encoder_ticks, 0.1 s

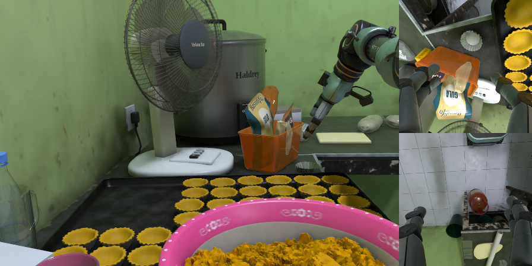R joints 27 0 88 0 -115 -90, 544 -237 1033, 0 0 -100, 0 100 0, 126, tips 0 -75 146, 12 74 147, -12 74 147. L joints 12 10 88 -13 -73 -16, 585 391 964, 43 38 -82, -88 36 -29, 83, tips 0 51 146, 12 -49 147, -12 -49 147. Torso joints 886. Camera -350 526 1158, 96 16 -22, 15 -99 -5
2356,2047,3047,2046,742,1023,126,0,-75,146,12,74,147,-12,74,147,2186,2162,3045,1895,1216,1862,83,0,51,146,12,-49,147,-12,-49,147,886

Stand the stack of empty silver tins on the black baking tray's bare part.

2355,2047,3049,2046,741,1023,126,0,-75,146,12,74,147,-12,74,147,2227,2146,2938,1854,1281,1740,83,0,51,146,12,-50,147,-12,-50,147,886
